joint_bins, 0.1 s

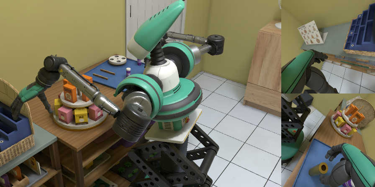R joints 99 121 -87 121 128 -79 -79, 291 -414 880, 0 0 -100, 27 96 0, 47, tips 15 16 125, 24 78 125, 7 78 125, -10 40 66, -22 39 60. L joints 73 123 -31 120 95 -82 44, 359 490 1088, -1 0 -100, -81 -59 1, 96, tips 15 12 123, 21 -106 124, 4 -106 125, -13 -107 122, -28 -104 102. Torso joints 165. Base. Camera -412 1175 1753, 38 -77 -52, -89 -45 2

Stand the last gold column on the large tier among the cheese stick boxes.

128 128 127 128 128 129 128 122 128 128 128 128 128 128 128 128 128 128 128 128 128 128 128 128 128 128 128 128 128 128 255 128 128 128 128 128 128 128 128 128 128 128 128 128 128 128 128 128 128 128
